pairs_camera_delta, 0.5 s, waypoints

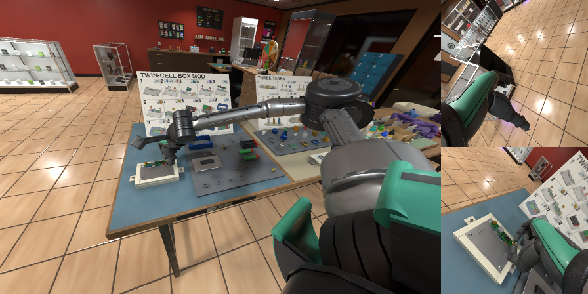R -188 50 526, -13 78 61, -60 -55 58, 2, tips 18 35 106, 18 59 108, 6 44 72, -10 41 65, -22 40 58. L -550 45 29, -9 81 59, 95 25 -20, 96, tips 15 12 123, 21 -106 124, 4 -106 125, -13 -107 122, -28 -104 102. Base. Head -40 30. Camera 400, 9 -81 -58

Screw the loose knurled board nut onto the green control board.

R: position x=-1 y=+0 z=+1 rotation rx=+0.1 ry=+0.0 rz=+0.0 grip=-2 thumb thumb_x=-11 thumb_y=+3 thumb_z=+0 index index_x=+9 index_y=-4 index_z=+0 middle middle_x=+0 middle_y=+0 middle_z=-1 ring ring_x=+0 ring_y=+0 ring_z=-1 little little_x=+0 little_y=+0 little_z=-1 | L: position x=+0 y=+0 z=+0 | base forward=+0 left=+0 turn_left=+0.0
